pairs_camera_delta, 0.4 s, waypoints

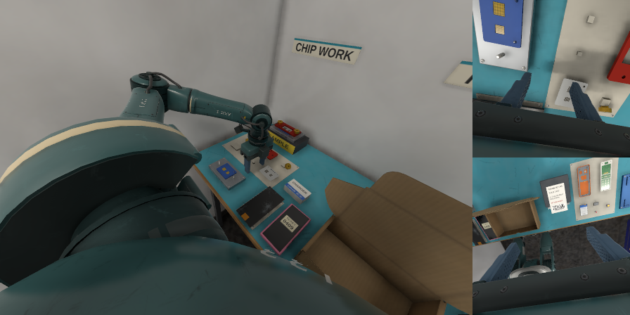R 427 118 12, 0 72 69, 62 54 -57, 110. L 72 32 612, 0 72 69, 81 -40 42, 64. Base. Head 52 44. Camera 501, 0 -72 -69

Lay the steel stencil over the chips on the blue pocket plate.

R: position x=+0 y=+0 z=+0 | L: position x=+60 y=+5 z=+7 rotation rx=+0.3 ry=+1.3 rz=+0.6 | base forward=+0 left=+0 turn_left=+0.0 | head pan=-0.1 tilt=+0.0
